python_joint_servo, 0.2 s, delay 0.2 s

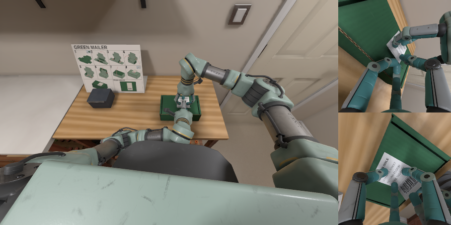R joints 74 14 -81 85 -144 114 26, 523 -32 939, 1 0 -100, -100 -9 -1, 36, tips 0 -25 146, 23 14 147, -23 13 146. L joints 32 8 -74 122 23 -127 -64, 457 -37 944, 85 -7 -52, 52 7 85, 13, tips 0 32 146, 5 3 144, -5 3 144. Torso joints 436. Base. Head 6 56. Camera 94 7 1459, 55 6 -84, 11 -99 0
right.servo_j([1.300, 0.253, -1.415, 1.476, -2.505, 1.987, 0.449])
right.gripper.move(0.036)
right.move_thumb(0.000, -0.025, 0.146)
right.move_index(0.023, 0.014, 0.147)
right.move_middle(-0.023, 0.013, 0.146)
left.servo_j([0.565, 0.135, -1.293, 2.133, 0.402, -2.223, -1.121])
left.gripper.move(0.013)
left.move_thumb(0.000, 0.032, 0.146)
left.move_index(0.005, 0.003, 0.144)
left.move_middle(-0.005, 0.003, 0.144)
torso.move(0.436)
base.move(0.000, 0.000, 0.000)
head.move(0.108, 0.986)

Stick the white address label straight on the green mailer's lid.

right.servo_j([1.290, 0.248, -1.418, 1.456, -2.499, 1.981, 0.435])
right.gripper.move(0.042)
right.move_thumb(0.000, -0.033, 0.149)
right.move_index(0.024, 0.014, 0.147)
right.move_middle(-0.023, 0.013, 0.147)
left.servo_j([0.533, 0.122, -1.296, 2.160, 0.390, -2.264, -1.119])
left.gripper.move(0.019)
left.move_thumb(0.000, 0.031, 0.147)
left.move_index(-0.009, 0.006, 0.136)
left.move_middle(0.009, 0.006, 0.136)
